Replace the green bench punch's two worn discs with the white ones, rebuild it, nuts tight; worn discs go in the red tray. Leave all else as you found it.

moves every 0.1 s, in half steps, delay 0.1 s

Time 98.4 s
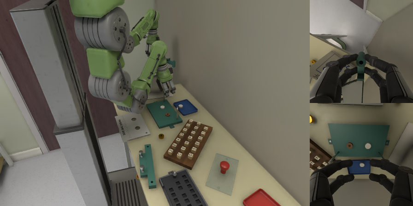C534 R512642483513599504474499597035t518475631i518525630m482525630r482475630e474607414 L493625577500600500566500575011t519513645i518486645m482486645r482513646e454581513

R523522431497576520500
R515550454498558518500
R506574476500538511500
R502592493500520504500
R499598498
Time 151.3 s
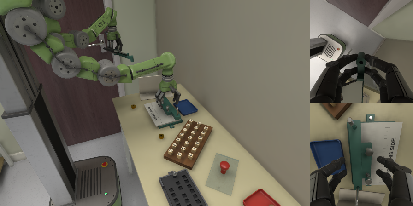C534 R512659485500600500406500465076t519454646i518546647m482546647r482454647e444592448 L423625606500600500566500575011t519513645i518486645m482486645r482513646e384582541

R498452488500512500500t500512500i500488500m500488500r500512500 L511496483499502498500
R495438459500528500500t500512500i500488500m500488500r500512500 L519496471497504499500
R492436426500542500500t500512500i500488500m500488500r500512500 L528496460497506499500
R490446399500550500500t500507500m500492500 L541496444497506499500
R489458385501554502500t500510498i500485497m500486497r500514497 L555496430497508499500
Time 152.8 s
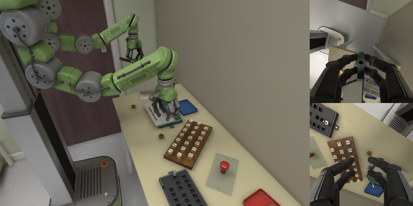C534 R507632422500600500424500565031t519477647i518524647m482523647r482476647e434594421 L465626556498600498582502557011t519513645i518486645m482486645r482513646e396584529

R497498499 L567498417496510500500
R496498500500500500500 L568496419496512500500
Re500482500 L568496419497512497500
L567498417497512497500
L567498417497510497500
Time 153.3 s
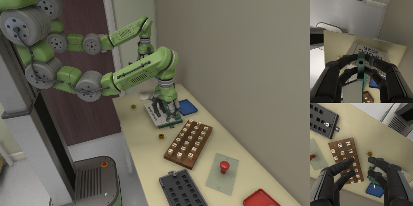C534 R507632422500600500425500566032t519476647i518524647m482524647r482476647e433593421 L483627534498600497587503549011t519513645i518486645m482486645r482513646e409584524

L568498419497510497500
L568498419495512498500
L568502419495512498500
L564514425497510497500
L553528437497510497500
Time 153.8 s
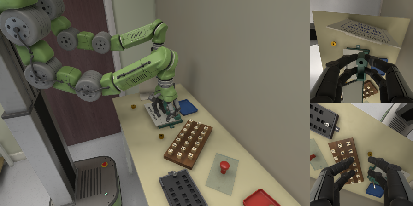C534 R507632422500600500425500566032t519476647i518524647m482524647r482476647e433593421 L504630510497600497592504538011t519513645i518486645m482486645r482513646e429579514

L532542460
L513550484497504497500
L502544499
L500528504
L498518505
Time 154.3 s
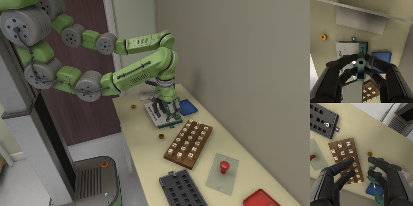C534 R507632422500600500425500566032t519476647i518524647m482524647r482476647e433593421 L509641504497600496594504535011t519513645i518486645m482486645r482513646e433581512

R498498501 L498514505
hold
hold
hold
hold
L496496501498500501500
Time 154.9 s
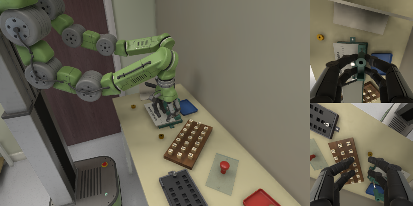C534 R507632421500600500425500566032t519476647i518524647m482524647r482476647e433593421 L509643504498600496594504535011t519513645i518486645m482486645r482513646e433582512

hold
R498496505
hold
hold
hold
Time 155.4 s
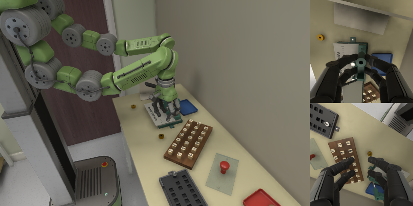C534 R507631422500600500425500566032t519476647i518524647m482524647r482476647e433592421 L509644504497600496594504535011t519513645i518486645m482486645r482513646e433581512

L496498501
L496502501
R496498501 L496506501
L496506501
L496506501
L498506501
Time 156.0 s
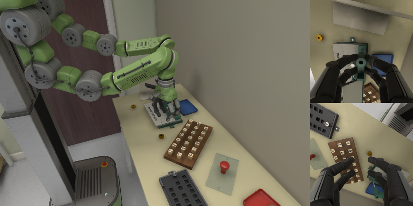C534 R507631422500600500425500566032t519476647i518524647m482524647r482476647e433592421 L509646505497600496594504535011t519513645i518486645m482486645r482513646e433582512

L498506501
L498506501497502503500
L501506502496502506500
L501506504
L499506503
